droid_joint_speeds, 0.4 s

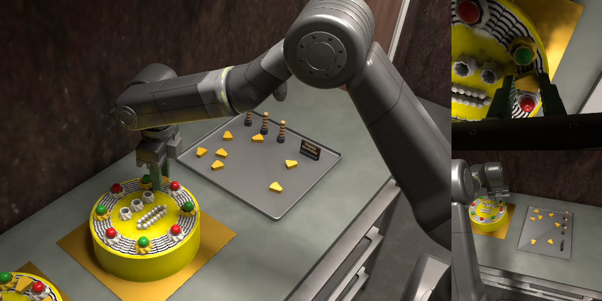R joints -9 55 60 0 65 -5, 693 36 104, 0 0 -100, 24 -97 0, 28. Torso joints 438. Base. Camera 206 617 813, 38 -67 -64, -85 -52 3

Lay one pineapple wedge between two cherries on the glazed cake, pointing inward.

[0.00, 0.03, 0.01, 0.00, -0.04, 0.00, 0.70, 0.000, 0.000, 0.000, 0.000]
